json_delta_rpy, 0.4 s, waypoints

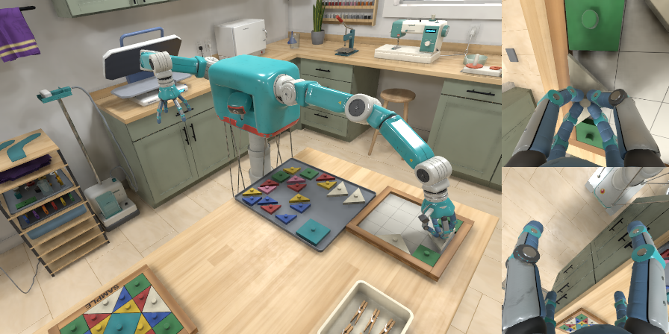R 417 -40 297, 0 0 -100, 0 100 0, 126, tips 0 -73 123, 72 0 123, 0 72 123, -72 0 123. L 121 929 45, 0 33 -94, 69 -69 -24, 12, tips 0 12 122, 12 0 123, 0 -13 123, -13 0 123. Base. Camera 922 1034 766, -53 -64 -56, -73 68 -10

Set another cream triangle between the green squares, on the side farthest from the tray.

{"right": {"position": {"x": 0.2, "y": 0.1, "z": 0.0}}, "left": {"position": {"x": -0.2, "y": 4.7, "z": -6.3}, "grip": 0.00, "thumb": {"thumb_x": 0.0, "thumb_y": -2.2, "thumb_z": -1.1}, "index": {"index_x": -2.3, "index_y": 1.0, "index_z": -0.3}, "middle": {"middle_x": 0.0, "middle_y": 3.3, "middle_z": -1.3}, "ring": {"ring_x": 2.3, "ring_y": 1.0, "ring_z": -1.2}}, "base": {"forward": -0.1, "left": 0.0, "turn_left": 0.0}}
